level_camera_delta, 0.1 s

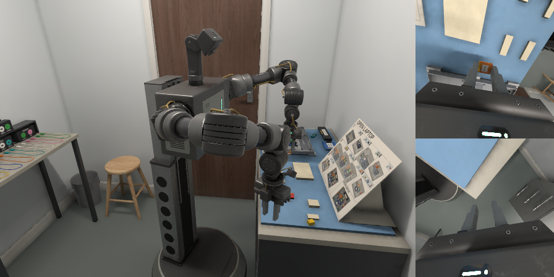R 190 605 719, 0 100 0, 68 0 -73, 31. L 402 633 1254, 0 100 0, -99 0 17, 29. Base. Camera 1509, -2 40 92, 100 4 0

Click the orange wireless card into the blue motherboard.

R500500500 L527500554500501500494 B500500500
